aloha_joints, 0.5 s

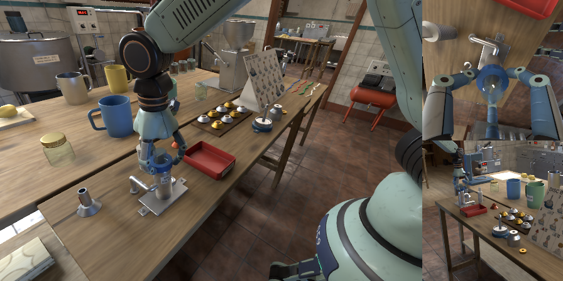R joints -4 26 95 0 52 -146, 509 33 131, 0 0 -100, -87 50 0, 52, tips 0 -35 146, 30 17 146, -28 15 146. Torso joints 287. Base. Camera 287 354 457, 23 -79 -56, -95 -32 6
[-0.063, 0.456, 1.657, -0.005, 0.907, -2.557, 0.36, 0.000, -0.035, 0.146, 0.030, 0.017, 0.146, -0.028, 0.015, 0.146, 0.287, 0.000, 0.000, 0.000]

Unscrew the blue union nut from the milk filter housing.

[-0.062, 0.451, 1.658, -0.004, 0.915, -2.940, 0.26, 0.000, -0.014, 0.139, 0.003, 0.000, 0.132, 0.002, 0.002, 0.132, 0.288, 0.000, 0.000, 0.000]
